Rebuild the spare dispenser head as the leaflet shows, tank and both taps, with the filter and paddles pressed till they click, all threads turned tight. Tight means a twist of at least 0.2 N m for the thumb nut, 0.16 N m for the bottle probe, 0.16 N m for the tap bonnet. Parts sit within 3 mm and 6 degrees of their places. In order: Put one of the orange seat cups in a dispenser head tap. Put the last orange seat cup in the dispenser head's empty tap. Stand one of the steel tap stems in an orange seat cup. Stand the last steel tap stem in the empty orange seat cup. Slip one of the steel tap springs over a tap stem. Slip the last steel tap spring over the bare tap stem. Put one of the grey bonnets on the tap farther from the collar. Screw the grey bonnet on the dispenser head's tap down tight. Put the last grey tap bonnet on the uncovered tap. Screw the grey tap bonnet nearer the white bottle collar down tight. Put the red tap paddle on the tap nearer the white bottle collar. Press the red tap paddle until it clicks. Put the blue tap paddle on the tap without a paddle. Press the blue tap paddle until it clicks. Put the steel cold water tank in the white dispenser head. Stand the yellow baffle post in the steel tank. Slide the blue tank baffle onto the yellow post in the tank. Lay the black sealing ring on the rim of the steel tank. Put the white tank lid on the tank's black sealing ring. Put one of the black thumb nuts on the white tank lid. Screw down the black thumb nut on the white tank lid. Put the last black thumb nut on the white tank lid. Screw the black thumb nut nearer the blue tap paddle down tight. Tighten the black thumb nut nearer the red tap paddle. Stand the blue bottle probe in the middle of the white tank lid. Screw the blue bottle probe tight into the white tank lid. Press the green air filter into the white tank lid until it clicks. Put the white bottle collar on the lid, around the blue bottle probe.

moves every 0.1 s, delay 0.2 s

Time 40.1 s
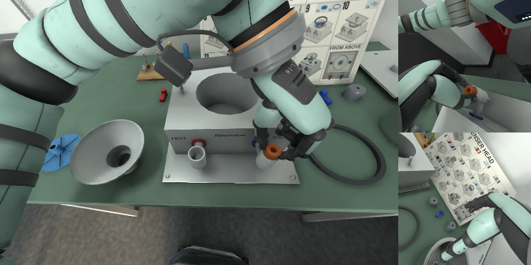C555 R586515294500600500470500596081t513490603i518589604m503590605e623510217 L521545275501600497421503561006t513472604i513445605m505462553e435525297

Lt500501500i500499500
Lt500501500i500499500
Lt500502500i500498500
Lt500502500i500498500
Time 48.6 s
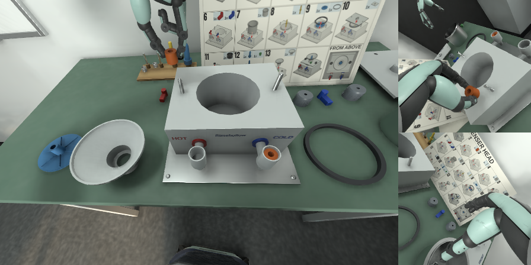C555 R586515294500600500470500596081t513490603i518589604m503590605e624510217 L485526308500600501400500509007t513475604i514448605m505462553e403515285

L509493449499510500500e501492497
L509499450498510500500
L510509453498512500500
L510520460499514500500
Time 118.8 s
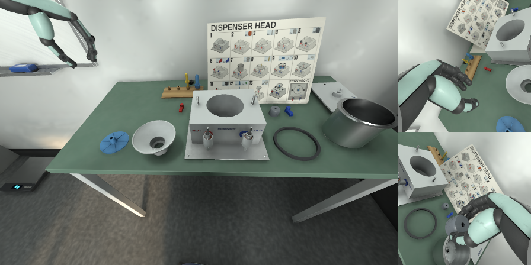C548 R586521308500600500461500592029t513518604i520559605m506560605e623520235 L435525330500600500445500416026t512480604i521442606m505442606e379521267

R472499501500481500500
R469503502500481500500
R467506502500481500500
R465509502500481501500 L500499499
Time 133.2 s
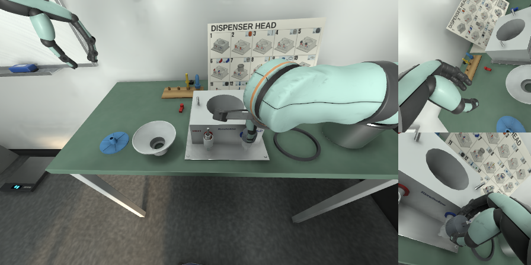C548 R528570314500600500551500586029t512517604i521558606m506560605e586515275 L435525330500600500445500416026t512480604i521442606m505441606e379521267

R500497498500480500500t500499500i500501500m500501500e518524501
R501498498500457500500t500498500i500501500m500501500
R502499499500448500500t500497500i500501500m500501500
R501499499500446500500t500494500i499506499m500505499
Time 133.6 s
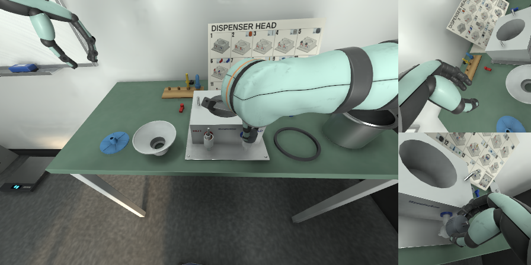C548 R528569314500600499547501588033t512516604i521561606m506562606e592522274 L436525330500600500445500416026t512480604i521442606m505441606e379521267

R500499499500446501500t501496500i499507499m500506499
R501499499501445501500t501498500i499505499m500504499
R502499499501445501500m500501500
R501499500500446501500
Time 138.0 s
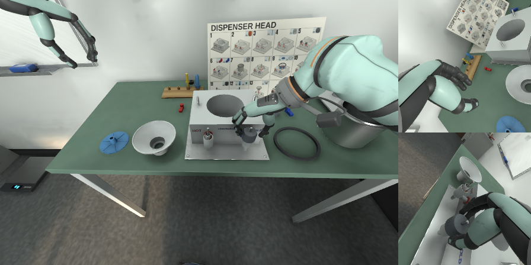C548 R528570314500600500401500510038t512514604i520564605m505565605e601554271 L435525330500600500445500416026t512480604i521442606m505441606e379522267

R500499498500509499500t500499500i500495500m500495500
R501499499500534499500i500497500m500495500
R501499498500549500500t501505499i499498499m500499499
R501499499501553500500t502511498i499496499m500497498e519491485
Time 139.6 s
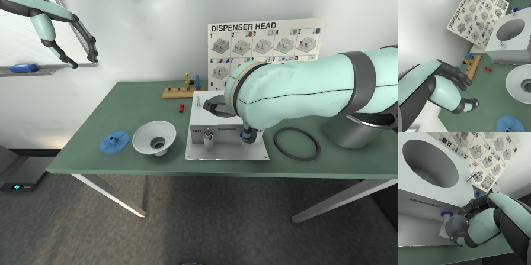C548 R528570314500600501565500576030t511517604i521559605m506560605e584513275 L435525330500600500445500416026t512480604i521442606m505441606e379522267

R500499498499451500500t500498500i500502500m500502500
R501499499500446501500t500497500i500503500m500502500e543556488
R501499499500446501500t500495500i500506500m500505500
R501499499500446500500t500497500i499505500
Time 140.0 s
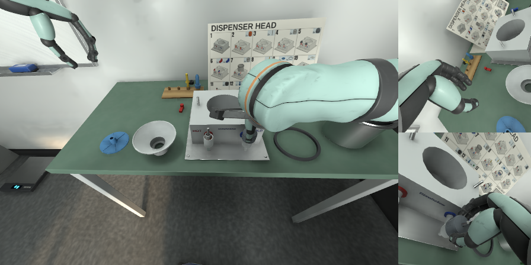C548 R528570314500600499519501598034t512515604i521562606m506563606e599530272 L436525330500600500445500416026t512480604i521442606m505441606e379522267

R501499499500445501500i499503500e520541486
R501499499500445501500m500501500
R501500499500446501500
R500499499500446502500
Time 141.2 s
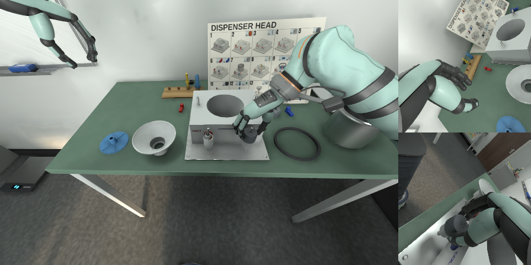C548 R528570314500600500400500508031t512515605i520559606m506559606e603553270 L435525330500600500445500416026t512480604i521442606m505441606e379521267

R501499500500554500500t502516496i499494498m499492497
R500498499501554500500t501514497m499491497
R500498499501554500500i499493498
R501498499501553501500e484473512
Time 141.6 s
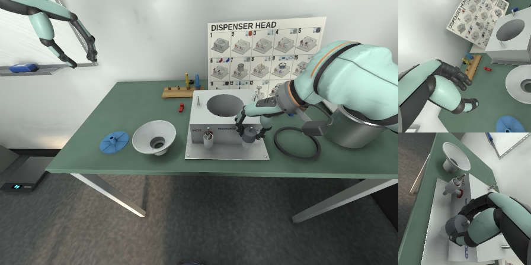C548 R528570314501600499430501571029t513518604i520559605m505560605e608544266 L435525330500600500445500416026t512480604i521442606m505441606e379521267

R500498499500553501500
R500498499500554500500t501514497
R500498498500554499500
R500497498500553499500
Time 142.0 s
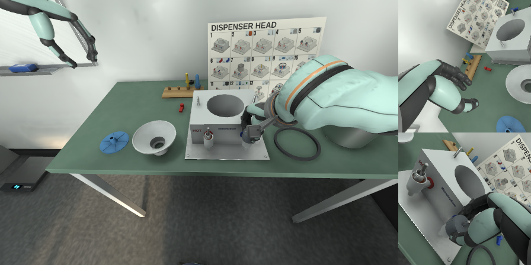C548 R528570314499600499504501600029t513518604i520559605m505560605e598529272 L435525330500600500445500416026t512480604i521442606m505441606e379521267

R501497499501541499500
R501497498501520499500
R501497498
hold
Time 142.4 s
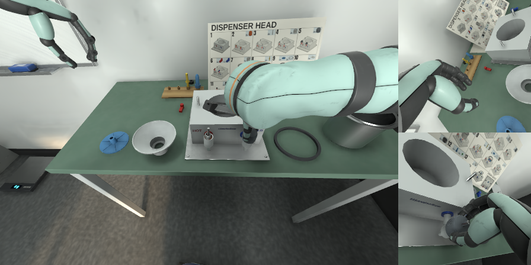C548 R529570314500600501565499576029t512518604i520559605m505559605e584513275 L435525330500600500445500416026t512480604i521442606m505441606e379521267

hold
R500497498500501500500t501507499i500497500m500496499
R500497498500498500500t499500500i500499500m500500501
R500498498500479501500t500499500i500501500m500501500
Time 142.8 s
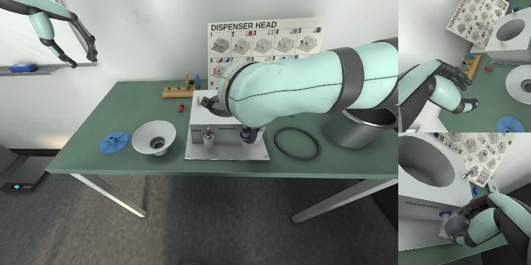C548 R528570314500600500566499575029t513518604i520559605m505559605e583513275 L435525329500600500445500416026t512480604i521442606m505441606e379521267

R500498499499457501500t500498500i500501500m500501500e540546496
R501499499500448500500t500497500i500502500m500501499
R502500498500446500500t500497500i500502500m500502499
R501500498500446501500t500496500i500505500m500506499
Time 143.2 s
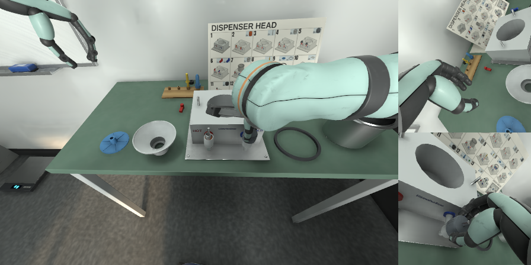C548 R528570314500600499529501596033t513516605i520561605m505562606e597528273 L436525330500600500445500416026t512480604i521442606m505441606e379522267

R501499499500446501500t500497500m500505500
R501499500500445501500m501503500e515539489
R501499500500445501500
R501499499500446502500i500501500
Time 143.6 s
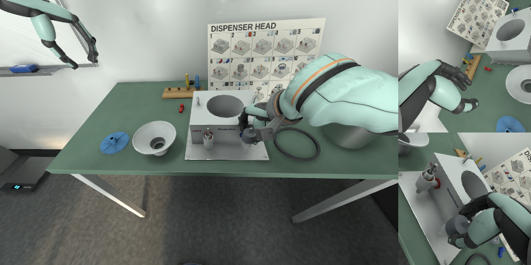C548 R528570314501600499449501586041t513512605i520565605m505567605e607545267 L435525330500600500445500416026t512480604i521442606m505442606e379522267

R500498499500446502500t500504500i500497500m500497500
R500499499500446501500t500506500i500495500m500495500e477514517
R499499499500450500500m500495500
R499499499500470500500t500505500i500495500m500495500
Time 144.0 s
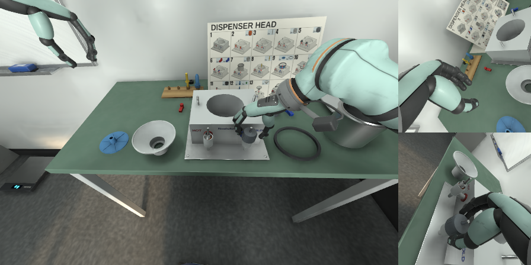C548 R528570314500600500402500521039t513513605i520565605m506566605e603553270 L435525330500600500445500416026t512480604i521442606m505441606e379521267

R499499498499494500500t500505500i500495500m500495500
R500499498499522500500t500499500i500499500m500495500
R501499498500543499500i500501500m500497500
R501499498500552499500t502507499i499497499m500498499e521493484
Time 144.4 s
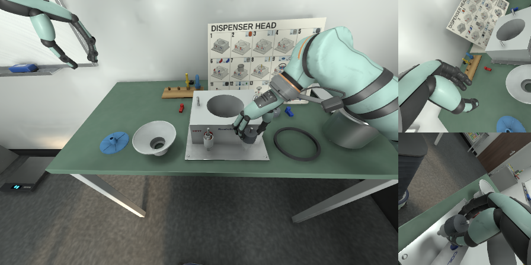C548 R528570314500600500400500491031t512516605i520560606m506560605e601554271 L435525330500600500445500416026t512480604i521442606m505442606e379521267

R501499499500554500500t502513498i499494499m499496498
R501499499501554501500t501516496i499492498m499493497
R501498499501554500500t501515497m499492498
R500498499501553500500m500492498e489473510
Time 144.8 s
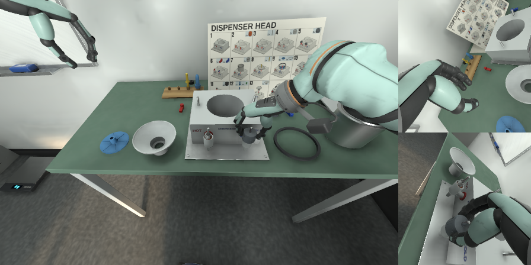C548 R528570314501600499430501571029t513518605i520559605m505560605e608547266 L435525330500600500445500416026t512480604i521442606m505441606e379522267

R500498499501553500500
R500498499500554500500i499493499
R500498499500554500500
R500498499501553500500
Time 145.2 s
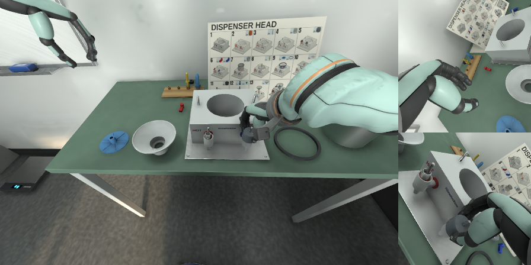C548 R528570314500600499493501600029t512518605i520559605m506560605e600531271 L435525330500600500445500416026t512480604i521442606m505441606e379521267

R500497499501550499500
R501497499500532499500
hold
Rt502512498i499495499m500493498
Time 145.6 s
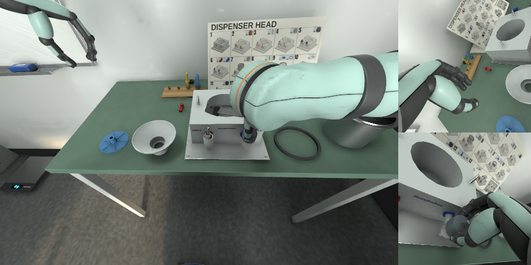C548 R528570314500600501563499578029t511518605i520558605m506560606e584513275 L435525329500600500445500416026t512480604i521442606m505442606e379521267

Rt502510498i499496499m500494498
Rt502508499i499497500m500496499
R500498498500501500500t500503500i500499500m500499500
R500498498500498500500t499500500i501500500m500501500
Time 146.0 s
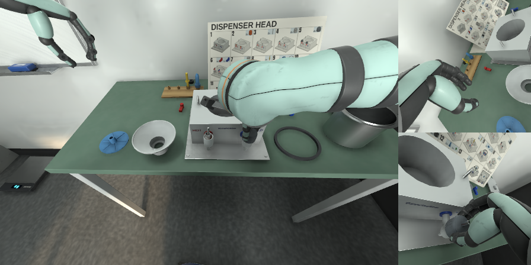C548 R528570314500600500566500575029t512517605i520559605m506560606e583513275 L435525329500600500445500416026t512480604i521442606m505441606e379521267

R500498498500478500500t500499500i500501500m500501500e520524500
R500499498500457501500t500498500i500502500m500501500
R502499498500448501500t500497500i500502500m500502500
R502499499500446501500t500495499i500506499m500505499
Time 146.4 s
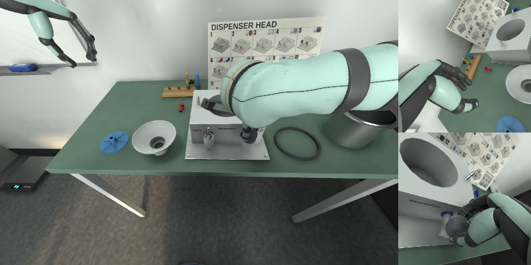C548 R528570314500600500547500588033t511516605i521561606m506562606e592522274 L435525330500600500445500416026t512480604i521442606m505441606e379521267

R501499499500446500500t501496500m499505499
R501499499501446500500t501498500m499503500e524545484
R501499499500445501500m500501500
R501499499500445501500
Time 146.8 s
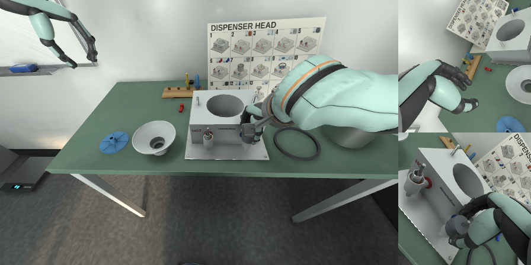C548 R528570314501600499468501595042t512512605i521566605m505567605e606542268 L435525330500600500445500416026t512480604i521442606m505441606e379521267

R501499500500446502500
R500499500500446502500t501504500i500497501m500497500e486521511
R500499499500446501500t501506500i500495501m500495500
R500499499500450500500m500495500
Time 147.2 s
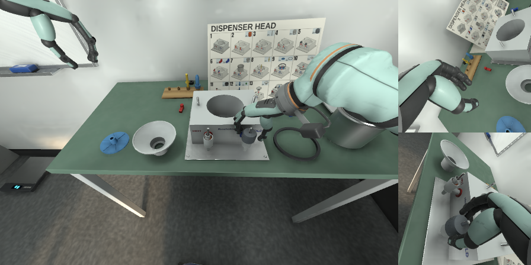C548 R528570314501600500409501540043t512512605i520567605m506567605e605553268 L435525330500600500445500416026t512480604i521442606m505441606e379522267

R499498499500469500500t500505500i499494500m500495500
Rt500505500i499493500m500495500
Rt500500499i500493500m500495500
R501499498500504500500i500498500m500494500
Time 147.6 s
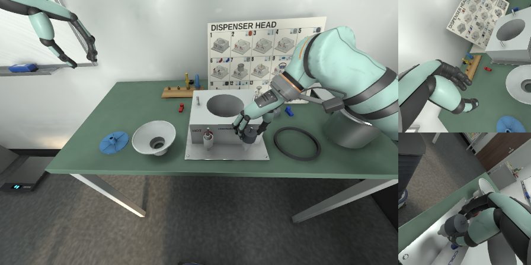C548 R528570314500600500401500483032t513517605i520561606m506561605e599553273 L435525330500600500445500416026t512480604i521442606m505442606e379521267

R501499499500520500500t501509498i500494498m500496498
R502499499500537500500t502519496i499491497m499494497
R502499498500545500500t503526494i498488497m499491496e519498485
R501498498500546500500
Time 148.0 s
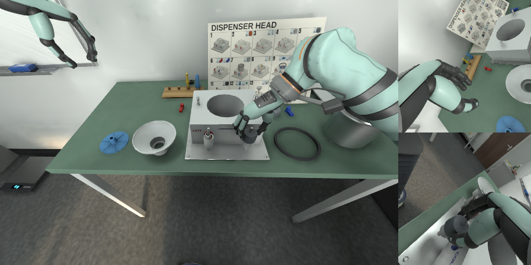C548 R528570314500600500400500504030t512516604i520559606m506558605e603553270 L435525330500600500445500416026t512480604i521442606m505441606e379521267

R501498499500546500500t504523494i498488497
R500498499500546500500i498487496
R500499498501546501500e498480502
R500498498501543501500
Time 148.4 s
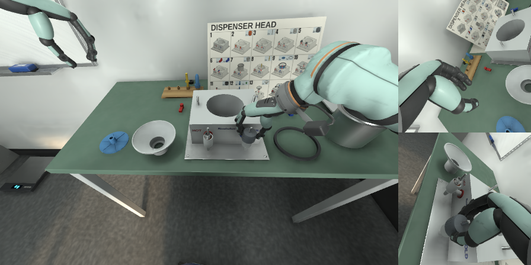C548 R528570314501600499432501573028t512518604i520559606m505559605e608546266 L435525330500600500445500416026t512480604i521442606m505441606e379521267

R500498499501527500500
hold
hold
hold
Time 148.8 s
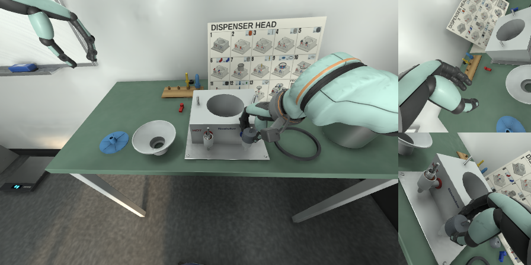C548 R528570314500600500467500594028t512518605i520559605m505558605e606539268 L435525330500600500445500416026t512480604i521442606m505441606e379521267

hold
hold
R499498498
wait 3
R499498499500501500500t503512498i499494499m500495499
R499498499500499500500t500499500i500499500m500499500
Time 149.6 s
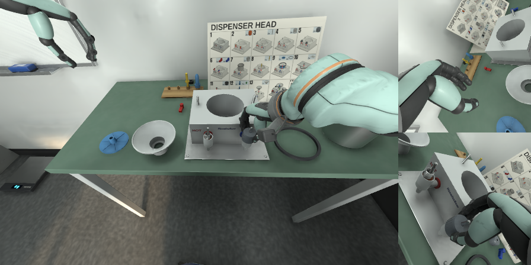C548 R528570314500600500467500595028t511518605i520559605m505559605e606539268 L435525329500600500445500416026t512480604i521442606m505441606e379521267

R499498498500482501500i500501500m500501500
R499498498499463501500t500499500i500502500m500502500
R501499499500455500500t501499500i500502500m500502500e504527496
R501499499501453500500t500498500i500503500m500502500
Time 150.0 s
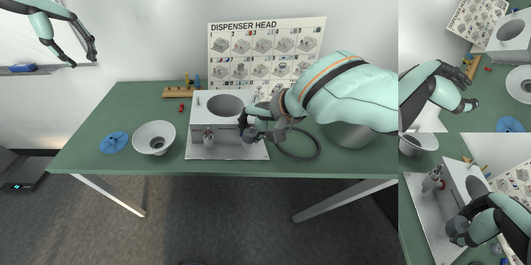C548 R528570313500600499443501582032t511516605i520561606m505561606e608543266 L435525330500600500445500416026t512480604i521442606m505441606e379521267

R501499499500453501500t500495500i500506500m500506500
R500499500500453501500t501504500i500496500m501496500
R500499500500454500500t501507500
R500498499500457500500t501507500
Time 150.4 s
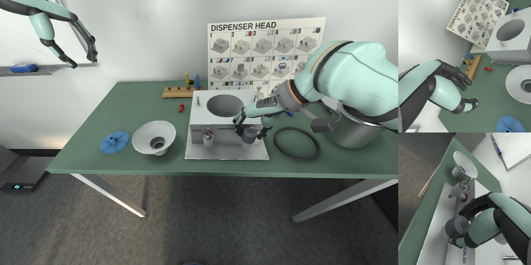C548 R528570314500600500401500515035t512515605i520562606m505562606e605552268 L435525330500600500445500416026t512480604i521442606m505441606e379521267

R500498499501474500500t500501500i500496500m500494500
Rt500509498i500495499m500496498
Rt500518496i499491498m499493497
R501499498500504499500t501526492i499488496m499490495
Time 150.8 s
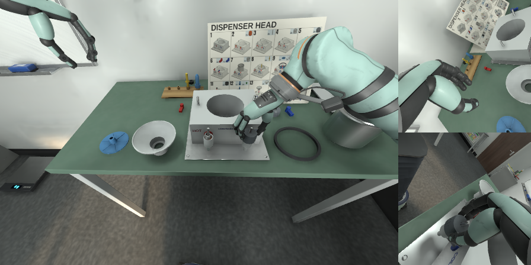C548 R528570314499600500401499484031t513516605i520559606m506558606e599552273 L435525330500600500445500416026t512480604i521442606m505441606e379521267

R501498498500520500500t501524493e508504494
R500498499500536500500t502524493i499488497
R500498499500544500500m500490496
R501498498500546500500
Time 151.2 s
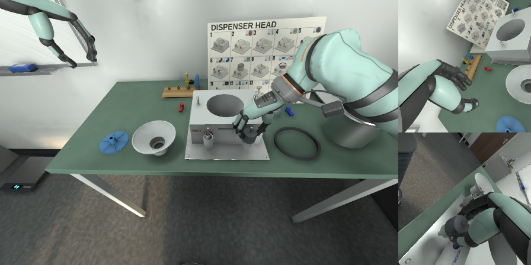C548 R528570314500600500402500522028t511518605i520558605m505558605e603552270 L435525329500600500445500416026t512480604i521442606m505441606e379521267

R500498498500545500500
R500498499500545500500e504483497
R501498499501546500500t510524493m499488496
R501498499501543500500
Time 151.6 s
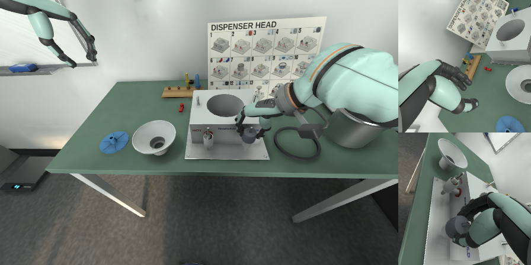C548 R528570314500600499432501573027t505519604i521557605m506559605e608545266 L435525330500600500445500416026t512480604i521442606m505441606e379521267

R501497500500527500500t514523494m499487496
R500497499500510500500t517523494i497489497
hold
Rt520524493
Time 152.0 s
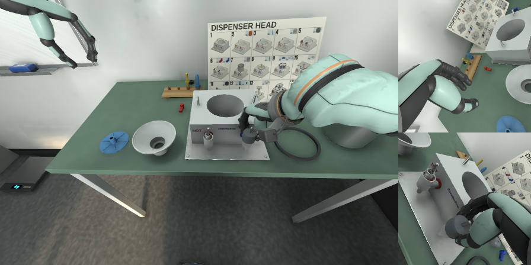C548 R528571314500600500467500594026t503519603i522557605m505558605e606539267 L435525330500600500445500416026t512480604i521442606m505442606e379521267

hold
hold
R500498499500502500500t507513498i498494499m500494498
R500498499500500500500t498500500i500499500m500499500
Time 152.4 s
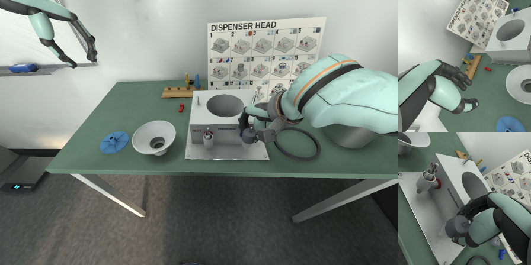C548 R528570314500600500466500594027t509518604i522557606m505559606e606538268 L435525330500600500445500416026t512480604i521442606m505441606e379521267

R500498499500485500500t498499500i500501500m500501500
R501498499500469500500t499499500i500502500m500501500
R501499499500461500500t500499500i500502500m500502500e506524495
R501499499500459500500t500498499i500503499m500502499
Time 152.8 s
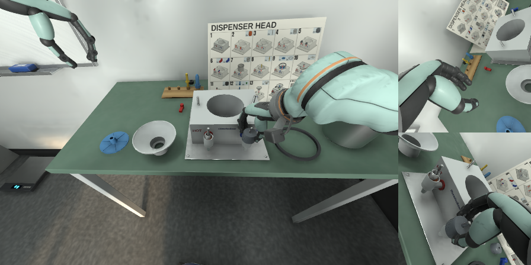C548 R528570314500600500445500584032t507516605i522559606m505561606e608542266 L435525330500600500445500416026t512480604i521442606m505441606e379521267

R501499499500459501500t502494499i499508499m500507499
R500499499500459501500t505506500i498494500m500496500
R500498499500459500500t505506500i498495500m500495500
R500498499500463500500t504506500i499495500m500495500
